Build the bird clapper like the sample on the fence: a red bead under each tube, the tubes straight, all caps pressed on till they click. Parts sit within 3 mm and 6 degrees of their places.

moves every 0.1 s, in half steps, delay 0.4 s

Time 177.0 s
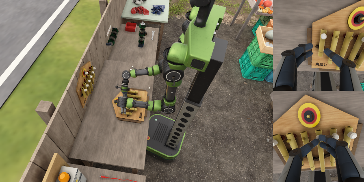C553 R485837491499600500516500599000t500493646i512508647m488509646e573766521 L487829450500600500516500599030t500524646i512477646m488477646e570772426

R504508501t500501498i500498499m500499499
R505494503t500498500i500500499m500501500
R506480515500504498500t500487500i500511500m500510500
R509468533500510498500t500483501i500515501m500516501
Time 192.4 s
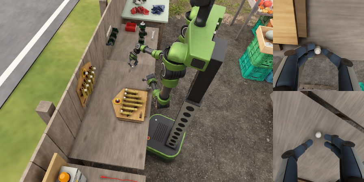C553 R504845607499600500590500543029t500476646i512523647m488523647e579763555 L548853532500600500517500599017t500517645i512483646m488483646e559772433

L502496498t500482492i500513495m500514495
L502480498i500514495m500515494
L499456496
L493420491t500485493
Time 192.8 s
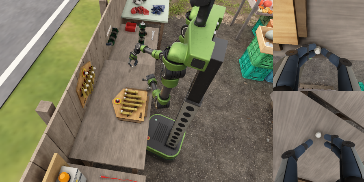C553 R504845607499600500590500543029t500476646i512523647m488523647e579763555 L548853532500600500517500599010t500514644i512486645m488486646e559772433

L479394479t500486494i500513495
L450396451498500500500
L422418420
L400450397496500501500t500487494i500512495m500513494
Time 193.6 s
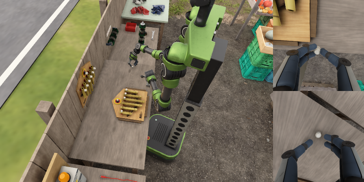C553 R504845607499600500590500543029t500476646i512523647m488523647e579763555 L542835526500600500517500599008t500512643i512487646m488486646e560772425

L380502382
L380500382494500501500
L380500382
L380500382
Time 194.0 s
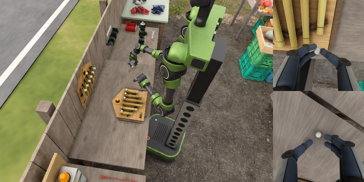C553 R504844606499600500590500543029t500476646i512523647m488523647e579763555 L523832508500600499517501599008t500512643i512487646m488486646e565772417

L384502383496500503500
L396512394
L412520410496500503500t500489495i500510496m500512495
L438530436
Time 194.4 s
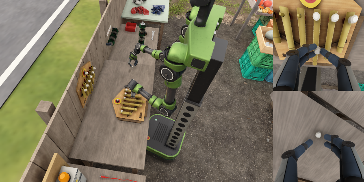C553 R504844606499600500590500543029t500476646i512523647m488523647e579763555 L504832489500600497517503599008t500512644i512487646m488486646e568772420

L462534461
L483526482
hold
hold
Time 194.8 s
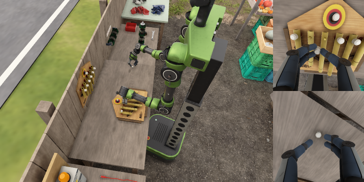C553 R504844606499600500590500543029t500476646i512523647m488523647e579763555 L487833472499600496517504598008t500512644i512487646m488486646e564772425

hold
hold
R496514503 L500504500
R493530505500500498500 L498506500
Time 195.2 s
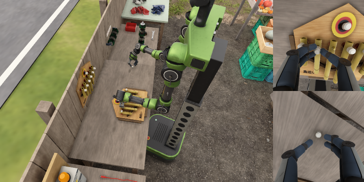C553 R504844606500600500590500543029t500476646i512523647m488523647e579763555 L482838468499600495517505598008t500512644i512487646m488486646e562772426

R493542505 L498510500
R494542503t500504500i500495500m500495500 L500510500
R500532500t500511500i500494500m500494500 L500512500
R502520500t500505500i500494500m500494500 L502512500t500491497i500508497m500509497
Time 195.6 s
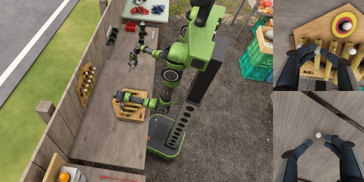C553 R504845607500600500590500543029t500476646i512523647m488523647e579763555 L482838468499600495517506598008t500512644i512487646m488486646e561772426

Rt500505500i500494500m500494500 L502510498t500497499i500503499m500503499
Ri500498499m500498499 L502506498t500501500i500499500m500499500
Rt500508498i500495498m500495498 Lt500502500i500498500m500498500
Rt500514494i500490496m500490496 L500500500t500503500i500497500m500497500
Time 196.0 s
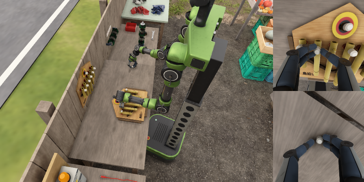C553 R503852607501600500590500543019t500482646i512519647m488519647e575760559 L482840468499600494517506598008t500512644i512487646m488487646e561772426

Rt500515494i500489496m500489496 L500494500t500503500i500497500m500497500
Rt500510496m500492498 L500486498i500497500m500497500
Rt500508497 L501476496506500499500
L503470493510500499500t500499502i500503501m500503501
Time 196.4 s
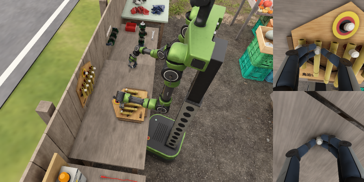C553 R503853607500600500590500543013t500485645i512515646m488514646e574760560 L482841468499600495517505598011t500514644i512486646m488485646e561772426

L501472494510500499500i500503501
R500494498 L501482496t500497501i500504500m500504500
R500476498 Lt500495500i500505500m500506500
R499452496t500508497i500491497m500494497 L502498500t500494500i500505500m500506500
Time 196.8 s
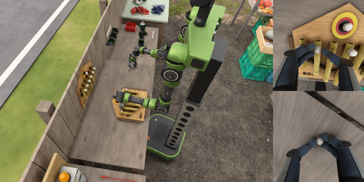C553 R503853607500600500590500543008t500488644i512515646m488512646e574760560 L482839468499600496517504598018t500517644i512483646m488482646e561772426

R499414482t500507497 L502502500t500494500i500505500m500505500
R496388458500498500500 L502506500t500494500i500505500m500506500
R490394415500494500500m500495498 L502510498t500495500i500505500m500506500
R484420373500490498500 L502514498i500505500m500505500
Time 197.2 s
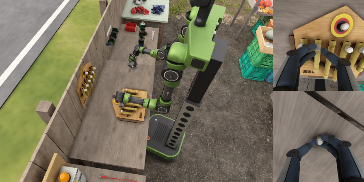C553 R503851607500600500590500543008t500488644i512515646m488512646e574760559 L482836467500600499517501599009t500513646i512487647m488487647e562772426

R479456341500486498500t500509497i500490497m500494498 L502518498t500494497i500505498m500505498
R475480326500484498500 L500524498t500485493i500511495m500512495
R473494322500482498500 L500524500t500488494i500509496m500510496
R473500322500482498500 L500522500t500490496i500507497m500508497
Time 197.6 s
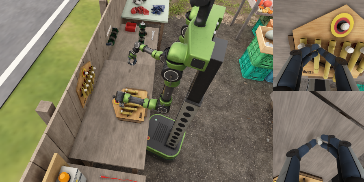C553 R502836600500600500589500545008t500487645i512515646m488512646e580765552 L482837467500600499517501599000t500507646i512493647m488493647e562772426

R471500322502480498500 L500510500t500496497i500502498m500503498
R471502322502480498500t500507497i500492496m500495498 L500496498t500500499i500500499m500501499
R471500322502480498500m500496498 L496484488t500513500i500489500m500490500
R473500322500480498500t500506498i500492497 L492470475t500517500i500485500m500485500
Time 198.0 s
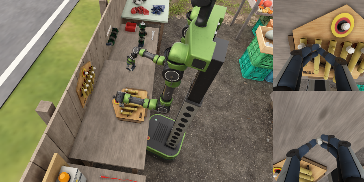C553 R498832573501600501585498553008t500488645i512514647m488512646e586769539 L482837467499600499517501599000t500506645i512493647m488493647e561772426

R475496324500480498500t500507497 L482464444t500518501i500485501m500484501
R478496321500480498500t500508497i500491497m500495498 L473466413t500509500m500491500
R476498322500480498500 L461474384
R475498322500482498500m500494498 L453482367m500499500
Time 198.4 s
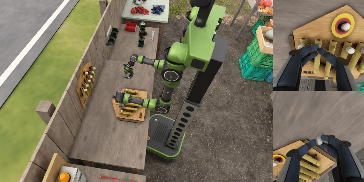C553 R493832544503600503579496562009t500487645i512514646m488512645e589771532 L481837467500600499517501599005t500512645i512489646m488489646e561773426

R475500324500482498500 L448486362
R473500328500484500500 L450490364
R477508342500488500500 L454490377
R482516363500490500500 L463492394
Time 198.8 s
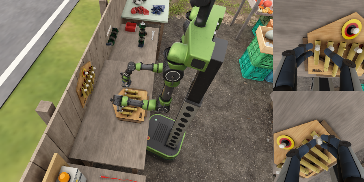C553 R489832516504600504571494570009t500487645i512514646m488512645e586770527 L477832453500600500517500599029t500524645i512477647m488477646e560772427

R490526402 L475492421
R496532442 L482494444
R498526474 L492494469
hold
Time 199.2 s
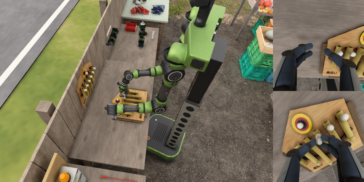C553 R484833489504600505565493576008t500487645i512514646m488512645e578768520 L468830432500600500517500599030t500524645i512477647m488477647e552772426

hold
hold
L502500500500500500500
hold
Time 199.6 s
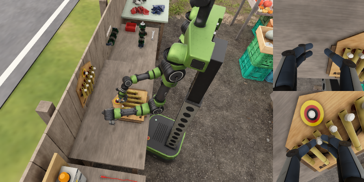C553 R483838478505600505564493577008t500487645i512514646m488512645e573765515 L465829423500600500517500599030t500524645i512477647m488477647e547772424

hold
L502498502
hold
hold
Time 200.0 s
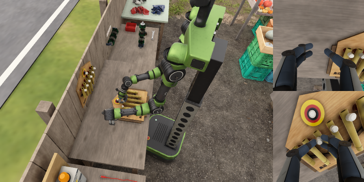C553 R483838478504600505564493577008t500487645i512514646m488512645e573765515 L465829422500600500517500599030t500524645i512477647m488477647e547771424

R505500503 L503496506
R505500505
hold
L504498501
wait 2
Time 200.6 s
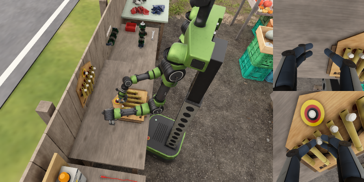C553 R483838478504600505564493577008t500487645i512514646m488512645e573765515 L465829423500600500517500599030t500524645i512477647m488477647e547771424

hold
R504500497
hold
R504504497
R502508500
R502510500
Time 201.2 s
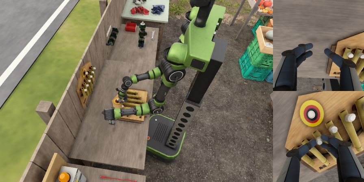C553 R483838479504600505564493577008t500487645i512514646m488512645e573765515 L465829423500600500517500599030t500524645i512477647m488477647e547772424

R502512500t500506498i500493497m500497499
R502510500t500502499i500497499m500499499
Rt500499500i500501500m500501500
Rt500498500i500502500m500502500
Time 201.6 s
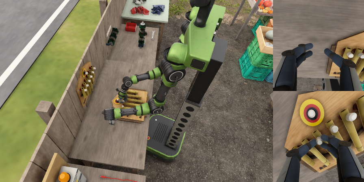C553 R483839478504600505564493577008t500487645i512514646m488512645e573765515 L465829423500600500517500599030t500524645i512477647m488477647e547772424

R502496502t500497500i500503500m500503500
R502492502t500496500i500504500m500504500
R502484502498500502500i500504500m500504500
R503476504495500507500t500496500i500502500
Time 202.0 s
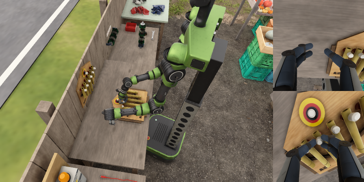C553 R483841478504600505564493577010t500486645i512515646m488513645e573765515 L465829423500600500517500599030t500524645i512477647m488477647e547772424

R505470505489500510500t500503500i500496500m500498501
R507474505
hold
Rt500504500i500495500m500496500
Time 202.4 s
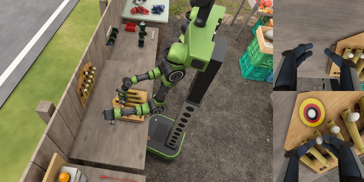C553 R483840478504600505564494577018t500483645i512519646m488516645e573765515 L465829423500600500517500599030t500524645i512477647m488477647e547772424

Rt500504500i500495500m500495500
R500502502t500504500
R500504502t500504500i500495500m500495500
R502508502t500504500i500495500m500495500
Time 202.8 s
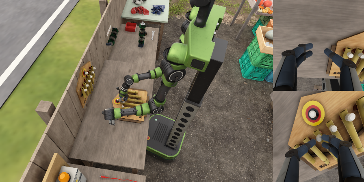C553 R483836479500600500564500577013t500485645i512516646m488515646e577767517 L465829423500600500517500599030t500524645i512477647m488477647e547772424

R504512501t500504500i500495500m500495500
R504518501t500504500i500495500m500495500
R502520500t500502499i500498499m500498499
R502522500t500510495i500491496m500491496
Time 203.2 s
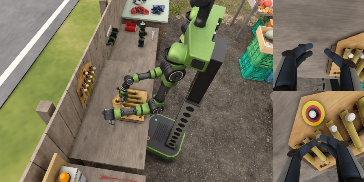C553 R483836479500600500564500577004t500489645i512511646m488510646e577767517 L465829423500600500517500599030t500524645i512477647m488477647e547772424

R502518500t500514493i500488495m500488495
R502506500t500507496i500493497m500493497
R503492504t500500499i500498499m500499499 L498500500
R506478513t500486501i500512500m500512500
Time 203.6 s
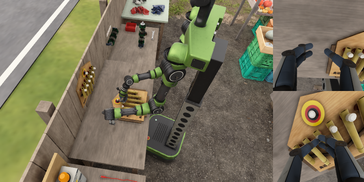C553 R483837479500600500564500577000t500493645i512508647m488507647e576767517 L465829423500600500517500599030t500524645i512477647m488477647e547771424

R511466533t500475501i500523500m500519500
R522462572t500469501i500523501m500526501
R534466612i500522500m500523500
R543476645t500489500i500513500m500515500
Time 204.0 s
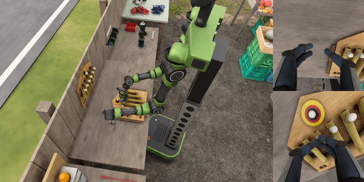C553 R483837479500600500564500577000t500493644i512508646m488507646e576767517 L465829423500600500517500599030t500524645i512477647m488477647e547772424

R545484661
R546490667
R546492667
R546492667
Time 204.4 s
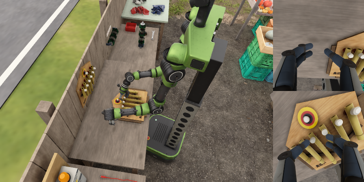C553 R485833488500600500564500577049t500465645i512530647m488530647e581769520 L465829423500600500517500599030t500524645i512477647m488477647e547772424

R546492663
R542492652
R537494632
R529494603
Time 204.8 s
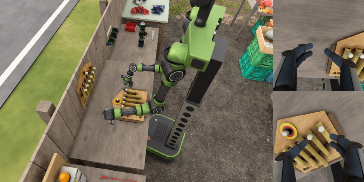C553 R492830514500600500564500577059t500461645i512538646m488538646e590771527 L465829423500600500517500599030t500524645i512477647m488477647e547772424

R521496574
R512498543
R507498519
hold
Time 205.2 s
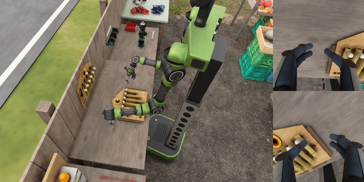C553 R499829539500600499564501577059t500461645i512538646m488538646e594771530 L465829423500600500517500599030t500524645i512477647m488477647e547772424

hold
hold
hold
hold
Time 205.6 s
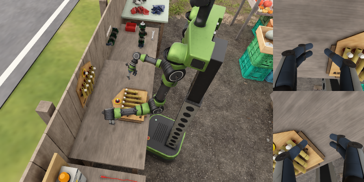C553 R501829548500600500564500577059t500461645i512538646m488538646e594771531 L465829423500600500517500599030t500524645i512477647m488477647e547772424

R502500500
hold
hold
hold
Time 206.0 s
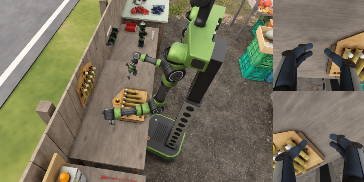C553 R502829549500600500564500577059t500461645i512538646m488538646e594771531 L465829423500600500517500599030t500524645i512477647m488477647e547772424

hold
hold
hold
hold
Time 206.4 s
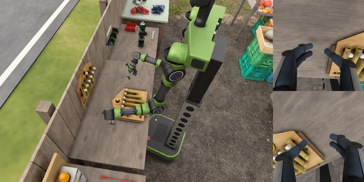C553 R502829549500600500564500577059t500461645i512538646m488538646e594771531 L465829423500600500517500599030t500524645i512477647m488477647e547772424

done
